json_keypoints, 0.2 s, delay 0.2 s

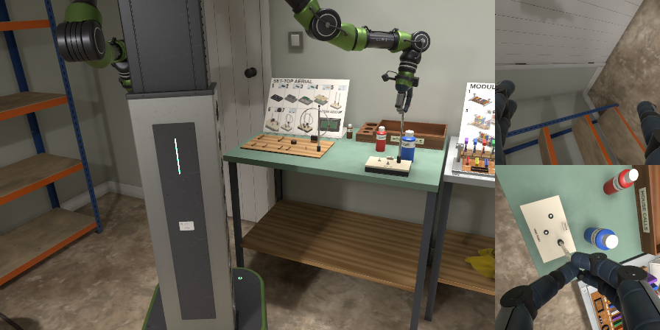R 161 -783 985, 26 -8 -96, 76 -60 26, 0, tips 0 -7 144, 12 2 144, -12 10 147. L 315 221 1081, 87 0 -50, -50 0 -87, 126, tips 0 75 145, 12 -74 147, -12 -74 147. Base. Camera -1258 -238 1367, 93 3 -37, 1 -100 -6
{"right": {"points": [129.9, -772.9, 1100.3, 153.7, -777.0, 982.4, 168.8, -789.0, 987.5], "thumb": [0.0, -7.2, 144.2], "index": [11.5, 2.0, 143.9], "middle": [-11.5, 10.2, 146.6]}, "left": {"points": [210.9, 221.4, 1140.7, 278.3, 221.3, 1017.5, 351.4, 221.2, 1144.0], "thumb": [0.0, 75.1, 145.5], "index": [11.5, -74.0, 146.6], "middle": [-11.5, -74.0, 146.6]}, "base": [0.0, 0.0, 0.000]}

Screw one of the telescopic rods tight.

{"right": {"points": [158.8, -755.0, 1099.9, 167.3, -777.3, 981.8, 164.2, -796.4, 986.9], "thumb": [0.0, 1.7, 140.0], "index": [11.5, -0.3, 142.6], "middle": [-11.5, -1.8, 141.8]}, "left": {"points": [211.3, 221.1, 1140.7, 278.7, 221.1, 1017.5, 351.7, 221.0, 1144.0], "thumb": [0.0, 75.2, 145.4], "index": [11.5, -74.1, 146.5], "middle": [-11.5, -74.1, 146.5]}, "base": [0.0, -0.1, 0.000]}
